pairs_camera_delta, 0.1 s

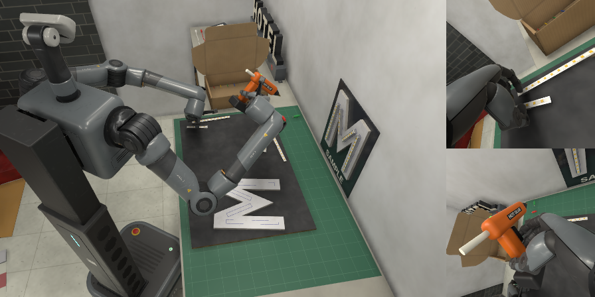R 97 -206 1196, -53 -41 74, 78 12 62, 40, tips 17 19 124, 27 86 125, 6 65 125, -15 70 121. L -132 -120 1512, 1 63 78, 31 73 -60, 12, tips 18 -26 107, 26 -66 109, 6 -44 75, -13 -40 67. Base. Camera 1057, -1 -68 -73

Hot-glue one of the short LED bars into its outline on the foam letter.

R: position x=-1 y=-1 z=-1 rotation rx=+0.1 ry=+0.1 rz=-0.1 grip=-15 thumb thumb_x=+0 thumb_y=+6 thumb_z=-1 index index_x=+0 index_y=-5 index_z=+0 middle middle_x=+0 middle_y=-3 middle_z=-1 ring ring_x=+0 ring_y=+0 ring_z=+0 | L: position x=+0 y=+6 z=+4 rotation rx=+0.0 ry=-0.4 rz=-0.4 grip=-1 thumb thumb_x=+0 thumb_y=+0 thumb_z=+0 index index_x=+0 index_y=+0 index_z=+0 middle middle_x=+0 middle_y=+0 middle_z=+0 ring ring_x=+0 ring_y=+0 ring_z=+1 | base forward=+0 left=+0 turn_left=+0.0
